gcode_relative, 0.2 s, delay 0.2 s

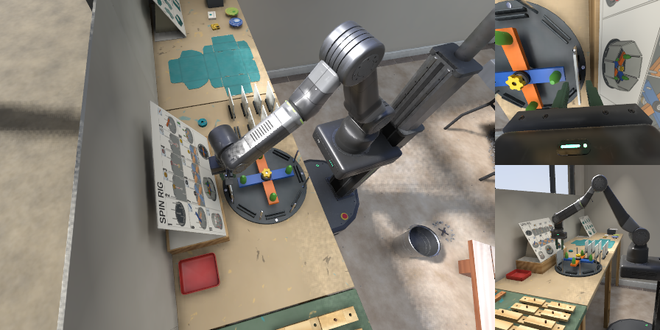R 626 32 141, 0 -1 -100, 100 -8 0, 32. Base. Camera 692 405 917, -17 -45 -88, -95 31 2

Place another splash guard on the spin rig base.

G91 G1 X-25.4 Y-36.1 Z6.9
